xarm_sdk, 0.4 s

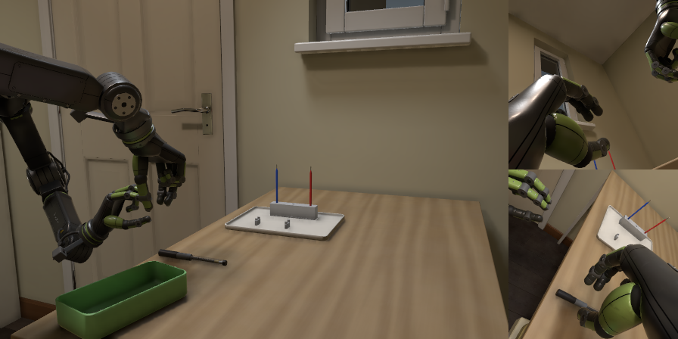R 530 68 121, 0 0 -100, 18 98 0, 30, tips 15 24 124, 24 69 125, 6 70 125, -10 40 66, -21 39 60. L 416 221 58, 100 8 1, 1 -2 -100, 30, tips 15 -24 124, 24 -69 126, 7 -70 126, -10 -40 66, -21 -39 60. Base. Camera 929 -666 317, -27 95 -17, 96 27 -2
right.set_servo_cartesian([530.0, 67.9, 120.6, 179.8, -0.2, 169.9])
right.set_gripper_position(267)
right.move_thumb(14.7, 24.3, 124.0)
right.move_index(23.6, 69.2, 125.1)
right.move_middle(6.2, 69.7, 124.9)
right.move_ring(-9.5, 40.2, 65.6)
right.move_little(-21.3, 38.9, 59.6)
left.set_servo_cartesian([416.1, 220.6, 58.2, -89.3, -1.0, -85.4])
left.set_gripper_position(263)
left.move_thumb(15.2, -24.5, 124.5)
left.move_index(24.1, -68.7, 125.7)
left.move_middle(6.5, -69.7, 125.6)
left.move_ring(-9.6, -40.4, 66.0)
left.move_little(-21.0, -39.2, 59.6)
base.move(0.0, 0.0, 0.0)

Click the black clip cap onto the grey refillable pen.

right.set_servo_cartesian([524.5, 65.7, 125.3, 179.9, -0.6, 170.0])
right.move_thumb(14.8, 24.2, 123.9)
right.move_index(23.6, 69.3, 125.1)
right.move_middle(6.2, 69.8, 124.9)
right.move_ring(-9.6, 40.1, 65.6)
right.move_little(-21.3, 39.8, 59.1)
left.set_servo_cartesian([416.4, 221.2, 57.7, -89.4, -1.0, -85.3])
left.set_gripper_position(260)
left.move_thumb(15.3, -24.3, 124.5)
left.move_index(24.1, -68.8, 125.7)
left.move_middle(6.5, -69.8, 125.5)
left.move_ring(-9.7, -40.4, 65.7)
left.move_little(-20.7, -39.1, 59.6)
